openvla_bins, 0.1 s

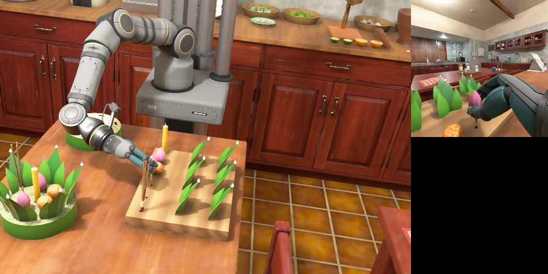R -131 63 1049, 76 51 40, 36 19 -91, 22, tips 13 21 105, 18 56 106, 4 55 105. Camera 678, 9 -86 -49

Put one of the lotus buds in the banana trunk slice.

121 117 136 127 134 131 22 128 128 128 128 128 128 128 128 128
